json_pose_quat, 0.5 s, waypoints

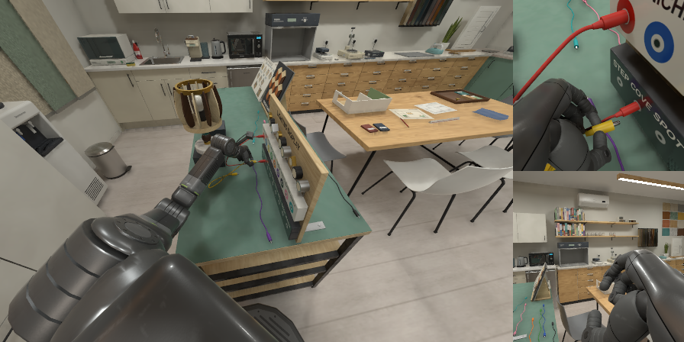R 384 -332 453, 38 79 -49, 78 1 62, 15, tips 17 25 107, 17 68 108, 6 43 75, -10 40 66, -22 39 60. L 556 416 68, 23 -44 -87, -79 -61 10, 0, tips 18 -35 106, 18 -56 109, 7 -45 63, -10 -44 56, -22 -42 51. Base. Head 35 44. Camera 60 47 609, 59 41 -69, 57 -82 0
{"right": {"position": [0.384, -0.332, 0.453], "rotation": [0.084, -0.497, -0.705, -0.499], "gripper": 0.015, "thumb": [0.017, 0.025, 0.107], "index": [0.017, 0.068, 0.108], "middle": [0.006, 0.043, 0.075], "ring": [-0.010, 0.040, 0.066], "little": [-0.022, 0.039, 0.060]}, "left": {"position": [0.556, 0.416, 0.068], "rotation": [0.157, 0.872, -0.415, 0.205], "gripper": 0.000, "thumb": [0.018, -0.035, 0.106], "index": [0.018, -0.056, 0.109], "middle": [0.007, -0.045, 0.063], "ring": [-0.010, -0.044, 0.056], "little": [-0.022, -0.042, 0.051]}, "base": [0.000, 0.000, 0.000], "head": [0.608, 0.761]}

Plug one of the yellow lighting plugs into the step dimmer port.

{"right": {"position": [0.386, -0.332, 0.452], "rotation": [0.085, -0.497, -0.705, -0.499], "index": [0.017, 0.069, 0.108], "middle": [0.006, 0.044, 0.075], "ring": [-0.010, 0.040, 0.067], "little": [-0.021, 0.039, 0.059]}, "left": {"position": [0.614, 0.445, 0.050], "rotation": [0.201, 0.901, -0.342, 0.175], "thumb": [0.022, -0.061, 0.088], "index": [0.025, -0.032, 0.089], "middle": [0.007, -0.045, 0.062], "little": [-0.022, -0.043, 0.050]}, "head": [0.607, 0.759]}
